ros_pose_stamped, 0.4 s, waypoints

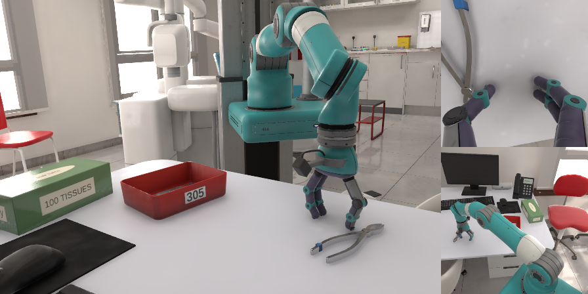R 597 -26 14, 0 0 -100, -87 -49 0, 48, tips 0 -32 122, 10 31 123, -10 31 123. Camera 1170 -277 293, -96 11 -25, 12 99 -4
pose: {position: {x: 0.5965, y: -0.0258, z: 0.0138}, orientation: {x: 0.864, y: -0.504, z: -0.001, w: 0.000}}
gripper: {position: 0.0478}
thumb: {thumb_x: 0.0000, thumb_y: -0.0316, thumb_z: 0.1224}
index: {index_x: 0.0097, index_y: 0.0305, index_z: 0.1229}
middle: {middle_x: -0.0097, middle_y: 0.0306, middle_z: 0.1230}

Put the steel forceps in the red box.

pose: {position: {x: 0.5989, y: -0.0267, z: 0.0296}, orientation: {x: 0.890, y: -0.456, z: 0.007, w: 0.004}}
gripper: {position: 0.0572}
thumb: {thumb_x: 0.0000, thumb_y: -0.0356, thumb_z: 0.1224}
index: {index_x: 0.0097, index_y: 0.0354, index_z: 0.1230}
middle: {middle_x: -0.0097, middle_y: 0.0366, middle_z: 0.1230}
